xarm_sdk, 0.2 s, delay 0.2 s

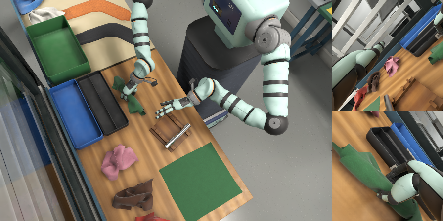R 545 19 813, 0 0 -100, 99 14 0, 17, tips 13 25 104, 18 55 105, 4 56 105. L 443 219 917, 41 -1 -91, -91 0 -41, 25, tips 47 -87 62, 22 -121 82, 4 -129 85. Base. Camera 751 552 1938, -27 -31 -91, -87 49 8
right.set_servo_cartesian([545.1, 18.8, 813.4, -180.0, 0.1, 98.2])
right.set_gripper_position(183)
right.move_thumb(13.4, 25.2, 103.9)
right.move_index(17.7, 54.9, 105.2)
right.move_middle(3.5, 55.5, 105.0)
left.set_servo_cartesian([443.0, 218.9, 917.1, -155.6, -0.8, -90.1])
left.set_gripper_position(264)
left.move_thumb(46.7, -87.1, 62.0)
left.move_index(22.4, -120.6, 81.5)
left.move_middle(3.7, -128.8, 85.4)
base.move(0.0, 0.0, 0.0)

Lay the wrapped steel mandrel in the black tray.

right.set_servo_cartesian([545.1, 19.6, 825.0, -180.0, 0.1, 98.2])
right.set_gripper_position(25)
right.move_thumb(14.2, 43.4, 98.1)
right.move_index(17.1, 41.4, 101.1)
right.move_middle(4.2, 48.2, 102.2)
left.set_servo_cartesian([442.9, 218.8, 917.2, -155.5, -0.8, -90.1])
left.set_gripper_position(257)
left.move_thumb(47.4, -87.1, 62.1)
left.move_index(22.4, -119.9, 82.1)
left.move_middle(3.7, -128.3, 85.5)
base.move(0.2, 0.0, 0.0)
